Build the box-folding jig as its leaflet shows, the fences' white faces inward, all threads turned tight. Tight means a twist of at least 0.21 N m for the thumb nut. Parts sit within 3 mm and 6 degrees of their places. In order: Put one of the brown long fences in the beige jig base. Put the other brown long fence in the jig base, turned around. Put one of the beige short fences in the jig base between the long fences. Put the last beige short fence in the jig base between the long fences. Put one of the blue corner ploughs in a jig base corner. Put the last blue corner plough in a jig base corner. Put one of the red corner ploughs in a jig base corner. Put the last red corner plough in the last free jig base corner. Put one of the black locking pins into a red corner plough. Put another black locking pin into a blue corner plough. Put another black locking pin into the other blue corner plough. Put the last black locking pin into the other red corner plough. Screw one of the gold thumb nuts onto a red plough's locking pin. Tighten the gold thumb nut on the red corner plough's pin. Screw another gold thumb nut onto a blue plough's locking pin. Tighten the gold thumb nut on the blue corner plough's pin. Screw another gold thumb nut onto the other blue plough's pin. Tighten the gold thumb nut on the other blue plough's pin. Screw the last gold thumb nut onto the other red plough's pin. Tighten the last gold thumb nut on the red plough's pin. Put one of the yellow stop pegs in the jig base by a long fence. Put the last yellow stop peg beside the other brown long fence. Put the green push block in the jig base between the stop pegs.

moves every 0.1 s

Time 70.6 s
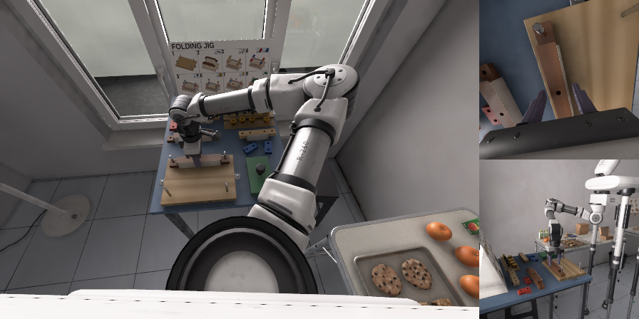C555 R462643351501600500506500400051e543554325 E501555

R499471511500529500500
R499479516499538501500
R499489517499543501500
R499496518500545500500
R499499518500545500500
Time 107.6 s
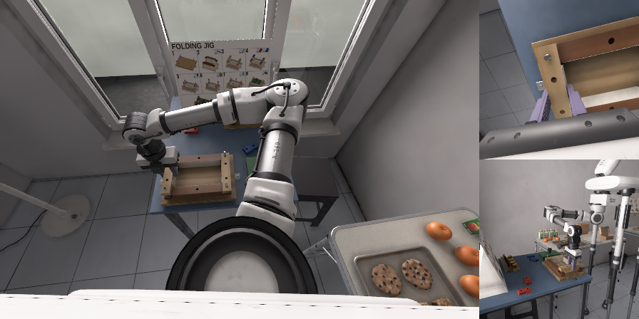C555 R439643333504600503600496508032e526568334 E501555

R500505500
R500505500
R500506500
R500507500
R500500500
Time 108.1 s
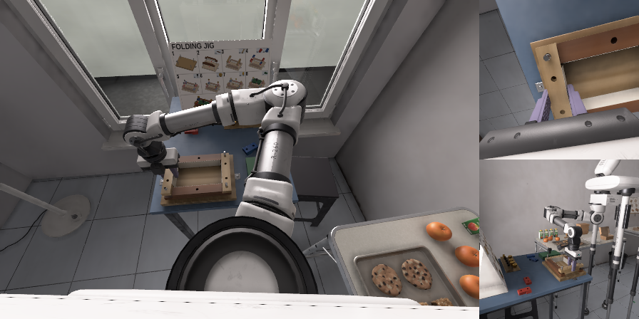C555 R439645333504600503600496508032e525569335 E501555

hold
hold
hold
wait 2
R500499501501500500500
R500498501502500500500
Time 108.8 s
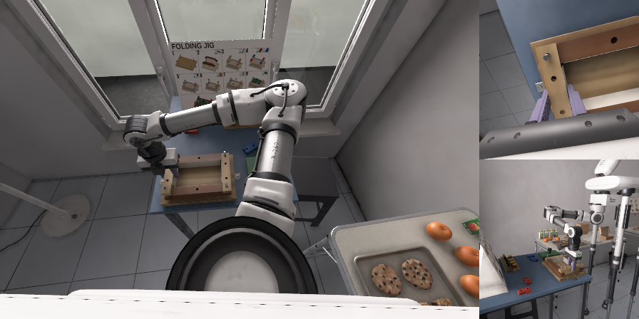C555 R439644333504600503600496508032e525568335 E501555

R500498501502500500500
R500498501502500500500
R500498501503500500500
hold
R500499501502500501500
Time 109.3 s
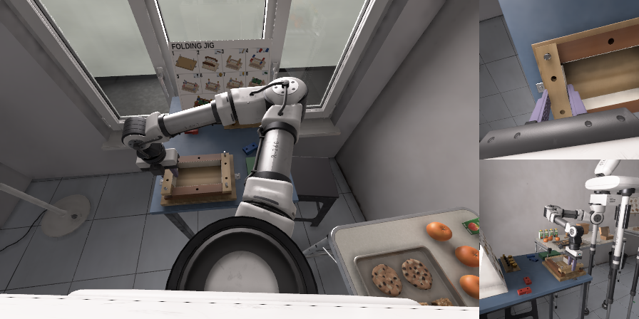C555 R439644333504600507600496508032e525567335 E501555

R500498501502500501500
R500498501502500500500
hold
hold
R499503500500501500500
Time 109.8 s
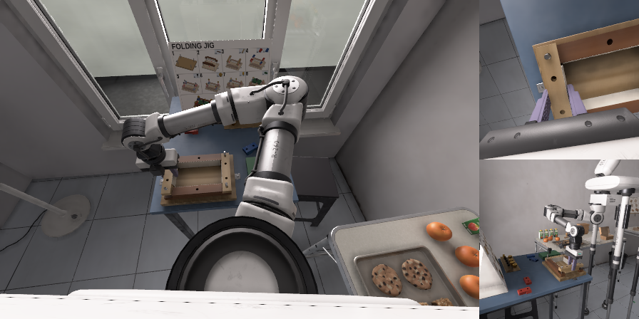C555 R439643333503599509600496508032e525566334 E501555

R499506500500502500500
R499505500500502500500
hold
R499500500
hold
R500500500500499500500
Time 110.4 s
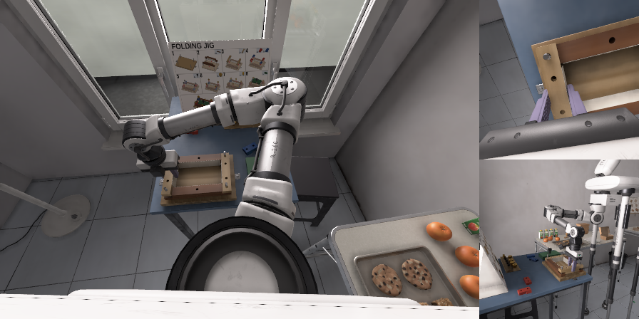C555 R439645333504599509600496507032e525567335 E501555

R501500500500498500500
R501500500500498500500
R501500500500498500500
R502500500500498500500
hold
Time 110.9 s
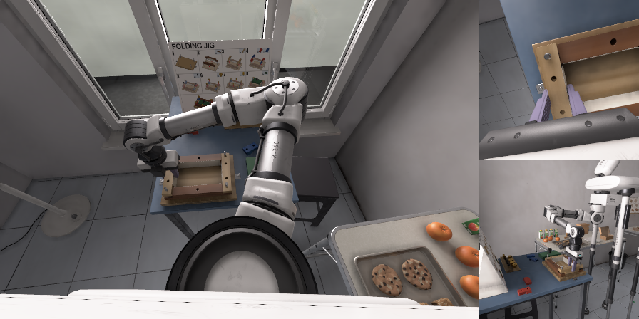C555 R439645333503600510600496509032e525567334 E501555

R501500500
R501500500500500500500
R501500500500501500500
R500501499
hold
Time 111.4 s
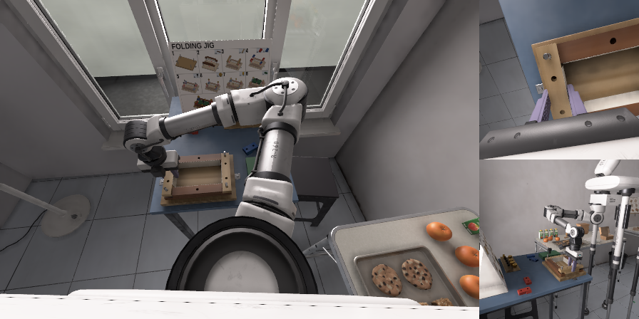C555 R439645333503599510600496508032e525567334 E501555

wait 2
R500501500
R500503500
R499504500
R499505500
R500505500
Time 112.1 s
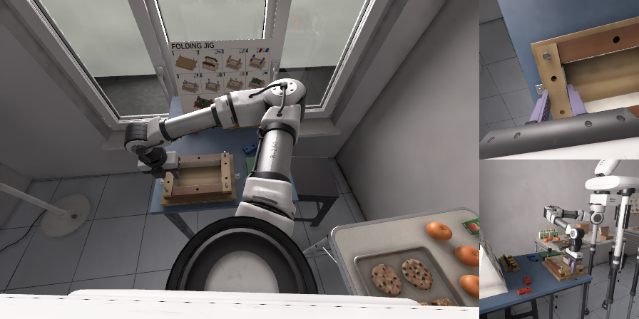C555 R439647333503599510600496508032e525568335 E501555

R500504500
R500502500
hold
hold
R500500500
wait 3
R500500500500500500514
hold
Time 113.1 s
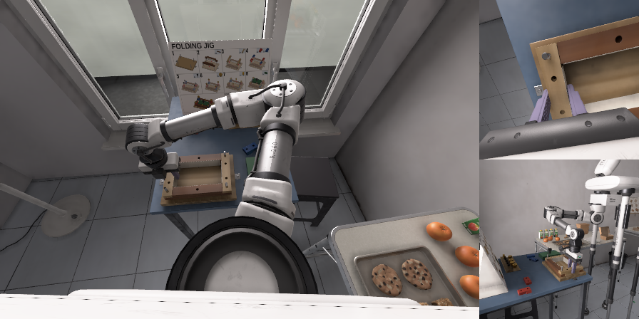C555 R439648333503599510600496508032e525569335 E501555

hold
hold
hold
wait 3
R500489500500500500503
R502476500
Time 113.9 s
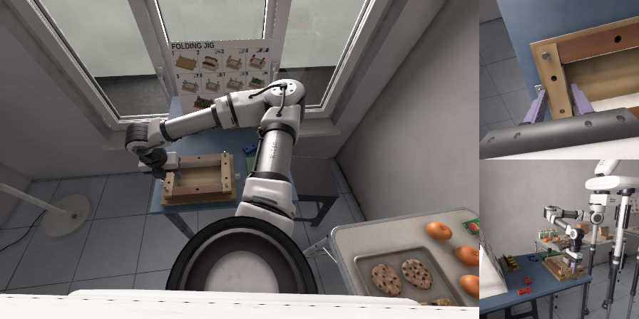C555 R439646333503600509600496508046e525568334 E501555

R510465504500501500500
R522461509
R537471515499502500500
R550487520498502500500
R556496523498502500500
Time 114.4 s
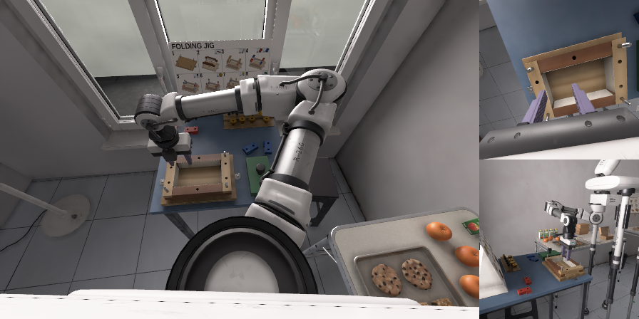C555 R454630339503600508600497506049e542559327 E501555

R557499523498503500500
R556500523498503500500
R556501524498503500500
R557500524
R557500523499502500500
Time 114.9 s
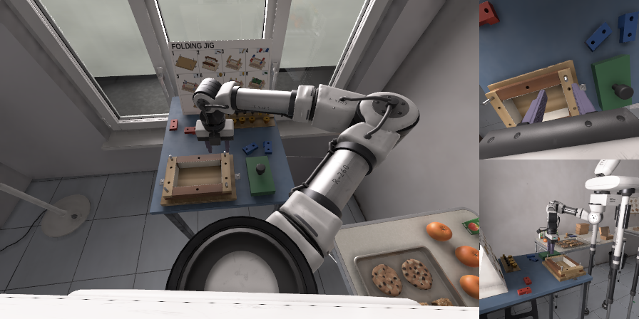C555 R486630351502600504600498501049e565560309 E501555

R557500524499503500500
R557500524498503500500
R556500524498503500500
R555501523499503500500
R552507522499502500500
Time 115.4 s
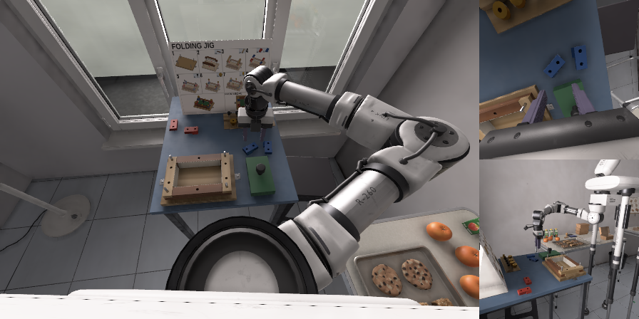C555 R517630364501600501600499496049e575562296 E501555

R546515519499502500500
R531521513
R515523506
R505518502
R501511501e500508501
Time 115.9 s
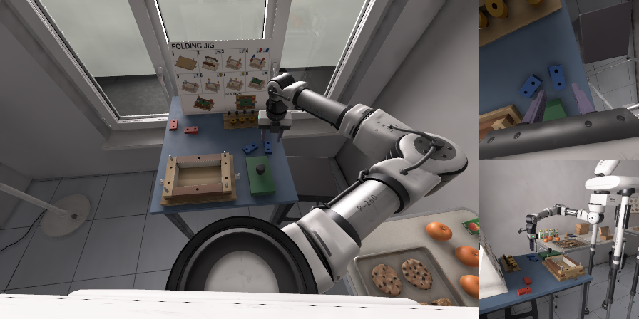C555 R531640369501600499600499494049e577568293 E501555

Re500507501
hold
hold
hold
R499512500
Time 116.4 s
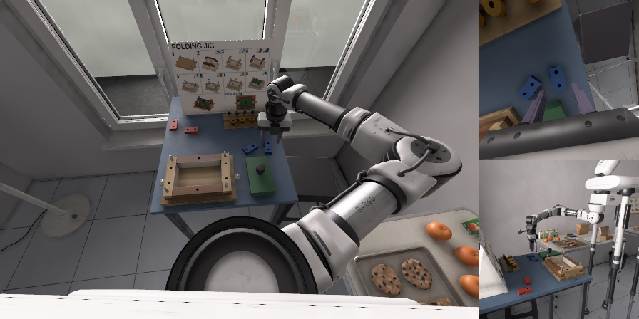C555 R531642369501600499600499494049e577570294 E501555

R499522500
R500526500
R500523500
R499517500
R500510500
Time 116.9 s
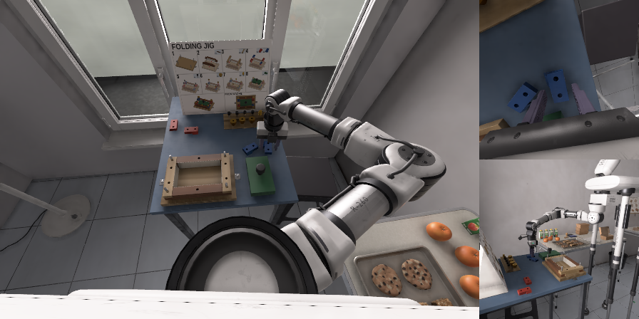C555 R531653369501600499600499494049e577576295 E501555

R500505500
hold
hold
hold
R500499500499501500466
hold
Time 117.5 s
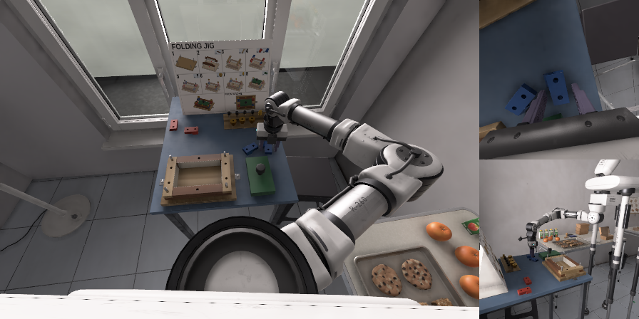C555 R531655369501600499600499493049e577576295 E501555

R500500500500500500500
hold
hold
hold
hold
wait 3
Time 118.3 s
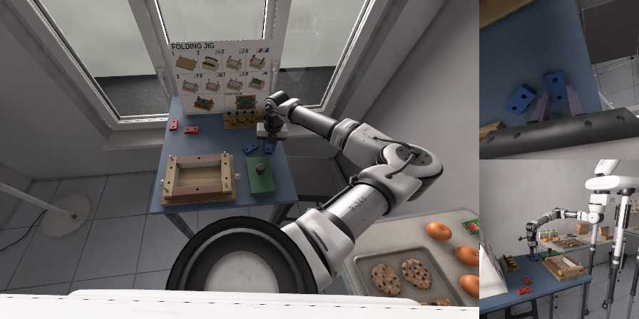C555 R531655369501600499600499493029e577576295 E501555

R500488500
R500475500
R501461500
R499452498
R490453488500499500500
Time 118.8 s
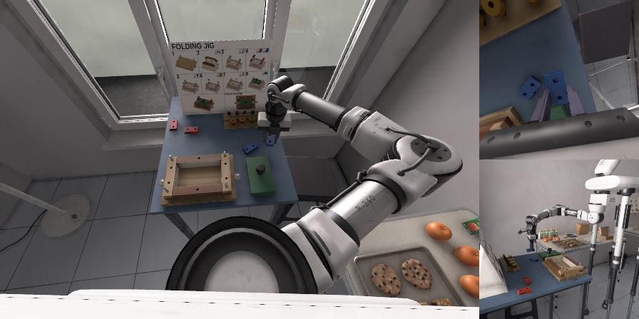C555 R531639369501600499600499493029e577568293 E501555

R480461476500498500500
R470478465500497500500
R463493458499496500500
R461500455499496500500
R460501454499496500500
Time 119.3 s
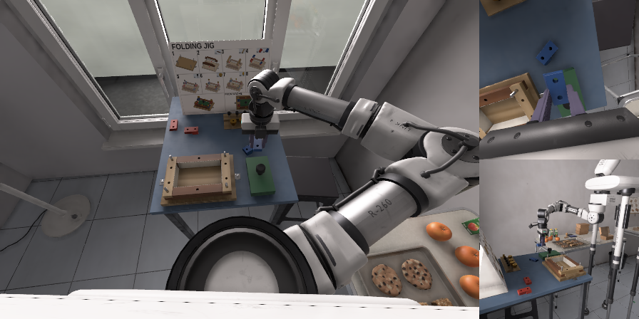C555 R514628351502600500600498499029e579560289 E501555

R460501454499496501500
R460501454499496501500
R462501457500496501500
R466503461500497500500
R475507471499498500500
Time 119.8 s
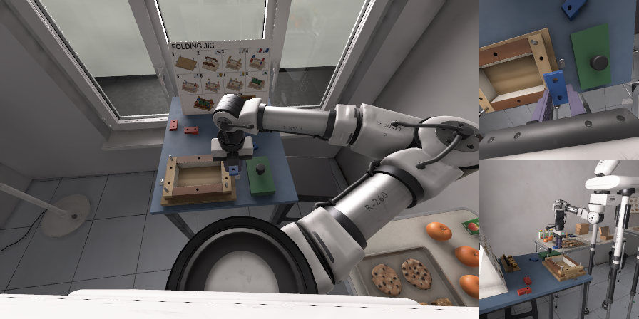C555 R494628327502600500600498506029e576558294 E501555

R484510481499498501500
R492510491
R497507497
R499504500
hold
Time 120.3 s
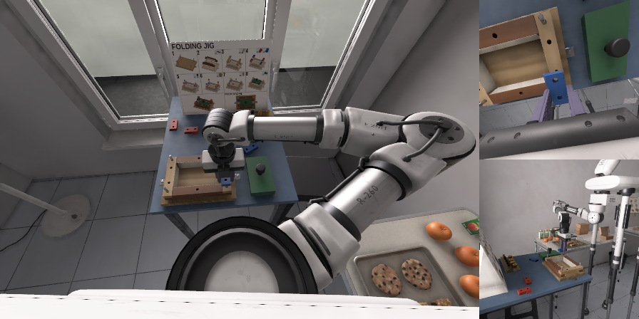C555 R489633322501600500600499508029e574559297 E501555

hold
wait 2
R501501500
R501502499
R500504499
R500505500
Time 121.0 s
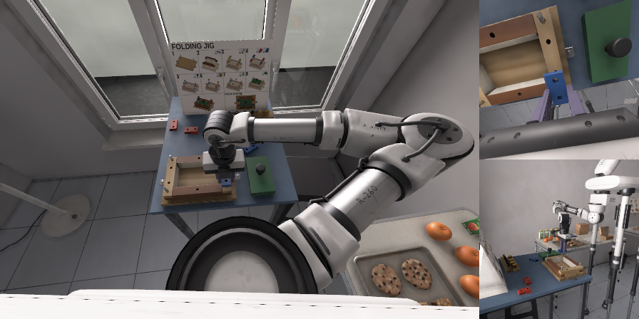C555 R489634322501600500600499508029e574560297 E501555

R500505500
R500504500
R500504500
R500505500
R500505500
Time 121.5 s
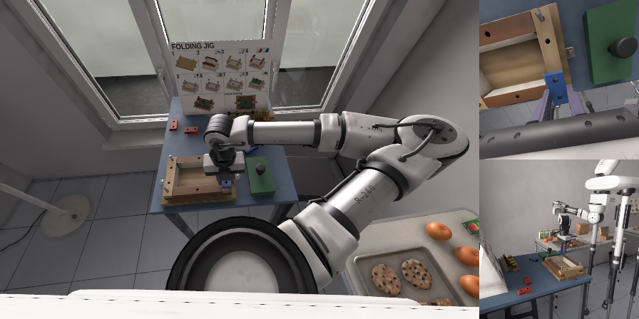C555 R489637322501600500600499508029e574561297 E501555

R500505500
R500504500
R500504500
hold
R500502500
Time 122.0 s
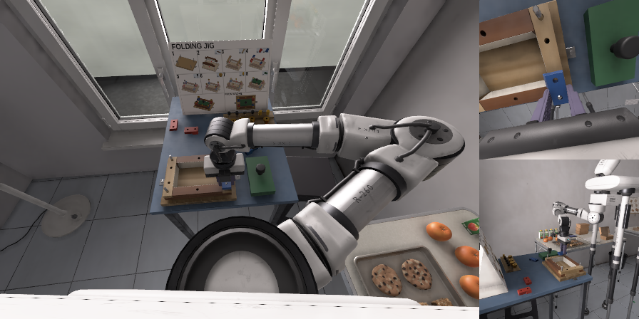C555 R489639322501600500600499508029e574562298 E501555

hold
R500500500
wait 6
R499501501
hold
hold
R499500499
hold
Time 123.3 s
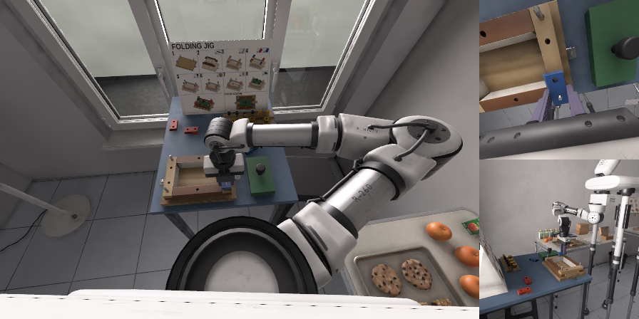C555 R489639322501600500600499508029e574563298 E501555

R500500498
R501500499
R502500499
R502500500
hold
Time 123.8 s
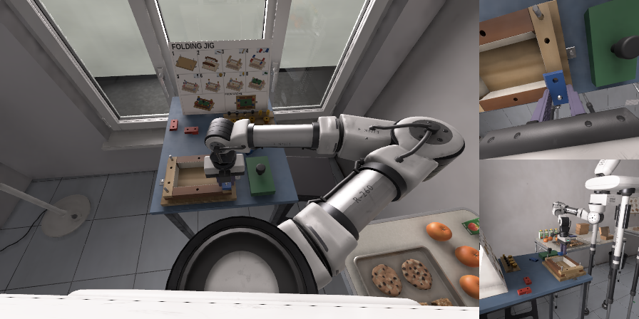C555 R489639322501600500600499508029e574562298 E501555

R501500501
R500500502
hold
R499500500
hold
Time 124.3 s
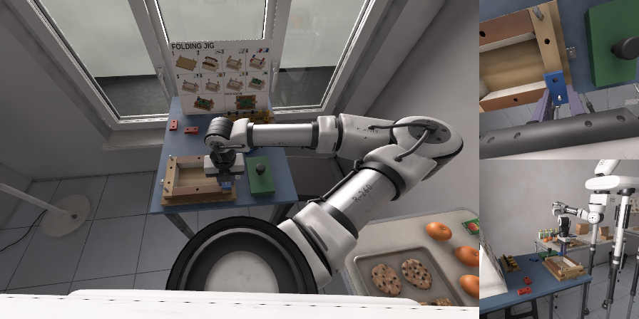C555 R489639323501600499600499508029e574563298 E501555

R500501499
hold
hold
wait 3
R500501500
R500503500
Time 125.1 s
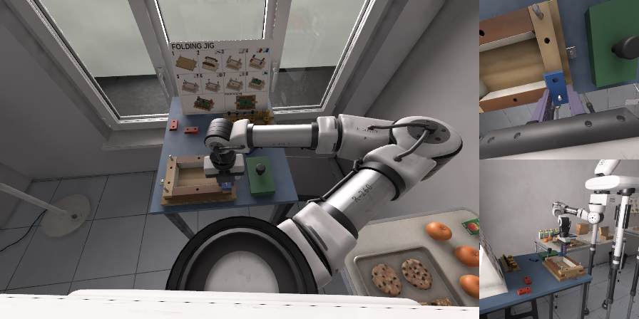C555 R489640322501600500600499508029e574563298 E501555

R500505500
R500505500
R500504500
R500503500
hold
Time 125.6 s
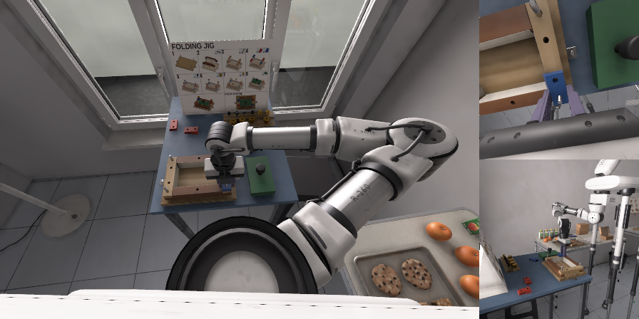C555 R489642322501600500600499508029e574564299 E501555

hold
R500501500500500500513
hold
hold
hold
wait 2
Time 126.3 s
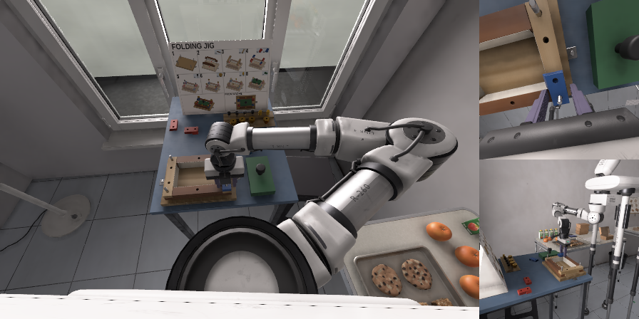C555 R489642322501600500600499508042e574564299 E501555

R501488502500501500500
R504476508500505500500
R512476524500514500500
R520482540500524500500
R524490551500531500500
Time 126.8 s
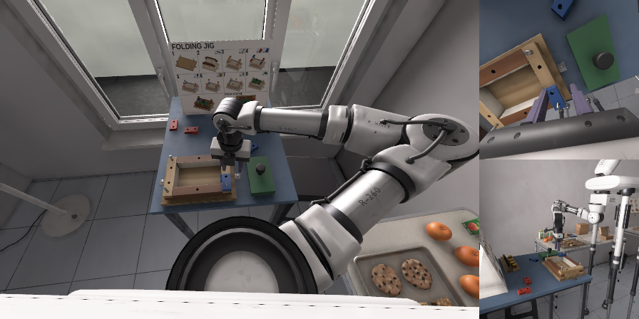C555 R496632335501600500598499481042e575559295 E501555

R526497556500535500500
R528500557500535500500
R528501557500535499500
R526505555501534499500
R523510550501530500500
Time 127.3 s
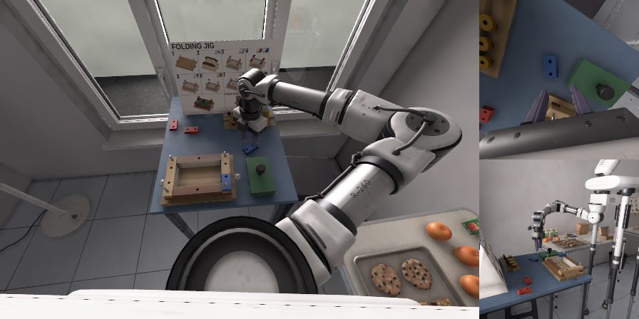C555 R511633365501600499567499426042e572560300 E501555

R516517534501521500500
R509522517501511499500
R503519506
R500512502500501500500
hold
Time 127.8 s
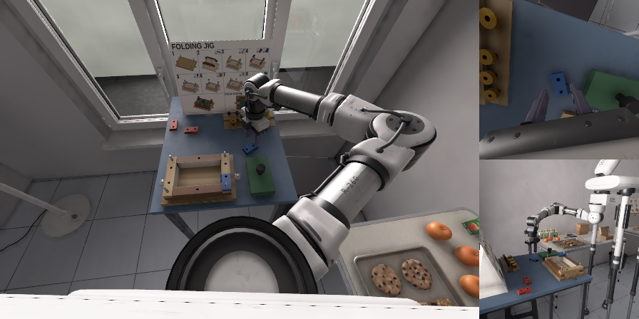C555 R514642372501600499555498416042e570565304 E501555

R500502500
hold
hold
R500511500501500500506
R500522500
R500525500
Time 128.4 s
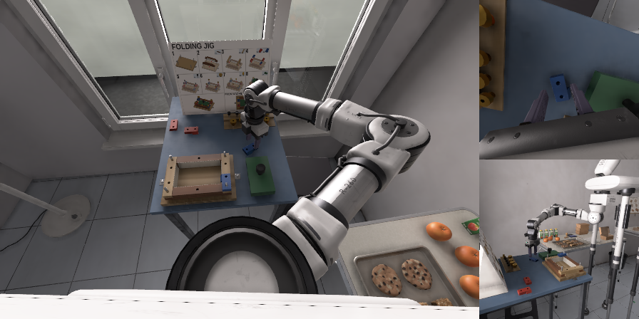C555 R514648372501600499555499416048e570567304 E501555

R500523500
R500517500
R500510500
R500504500
hold
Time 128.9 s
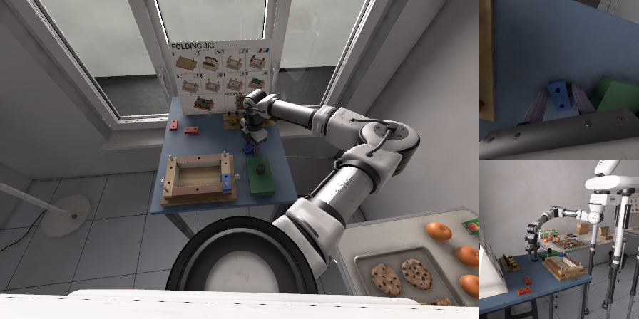C555 R514654372501600500555499416048e569571305 E501555

hold
R500500500500500500467
hold
hold
hold
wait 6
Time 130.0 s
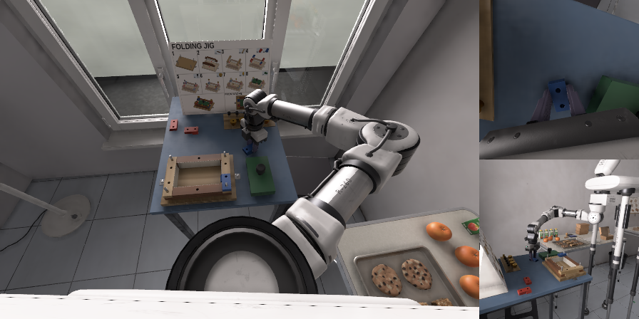C555 R514654372501600500555499416029e569571305 E501555

R500488500
R500474500
R500459500e502481495
R497450499499498500500e500477496
R483453494499492500500e496479501
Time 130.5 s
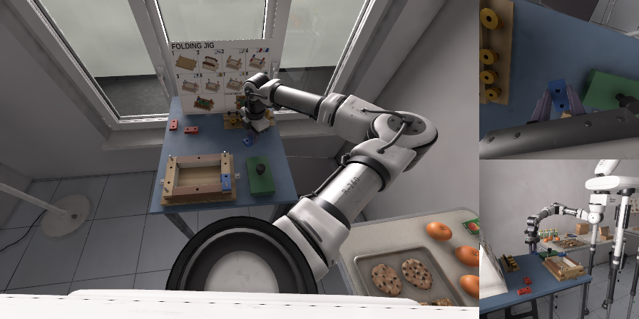C555 R514638372501600500556499417029e570563304 E501555

R466464488500486500500
R452481484500481500500
R445494482499478500500
R442500480499477500500
R442501480500477500500
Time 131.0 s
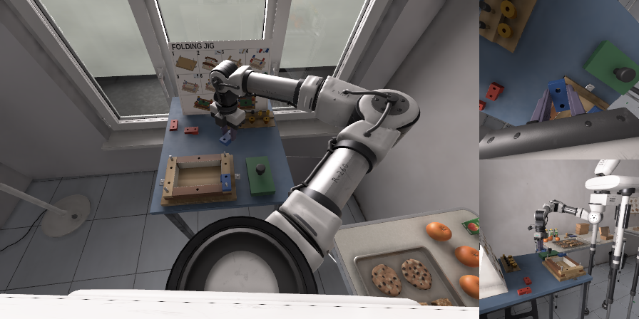C555 R488628363501600499581498442029e561559313 E501555

R441500480500476500500
R441500480500476500500
R442500481500477501500
R442500481500477501500
R444500481500478500500
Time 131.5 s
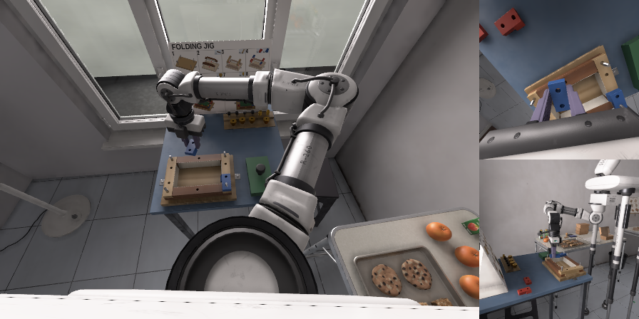C555 R456628353501600500598499483029e541560327 E501555

R449502483500480500500
R462506487500484501500
R476509492500490501500
R488509496500495501500
R496508499
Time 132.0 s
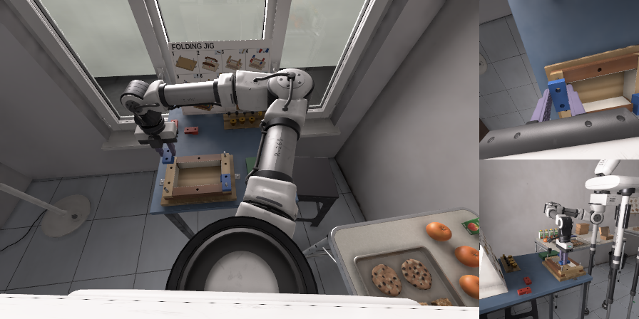C555 R438632347501600500600499508029e525562334 E501555

R500505500500500500500
hold
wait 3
R500501500
R500503500
R500504500
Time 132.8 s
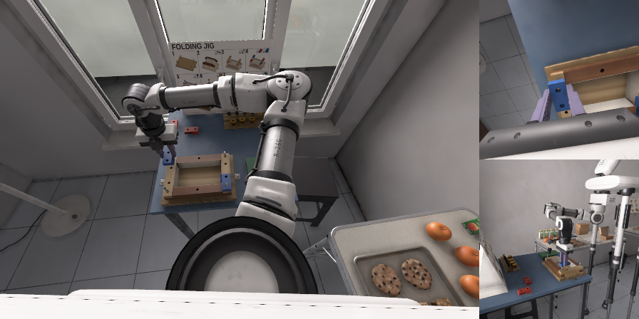C555 R438634347501600500600499508029e525563334 E501555

R500505500
R500505500
R500505500
R500504500
R500504500
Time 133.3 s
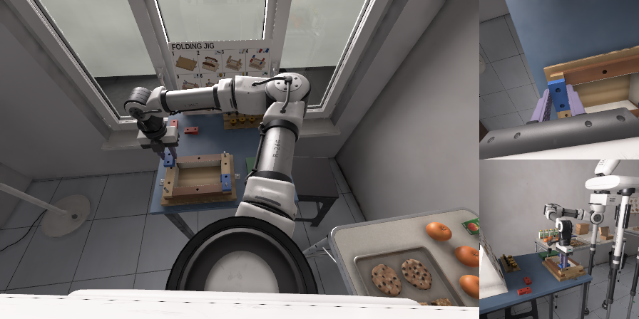C555 R438636347501600500600499508029e525564334 E501555

R500505500
R500505500
R500504500
R500503500
R500502500
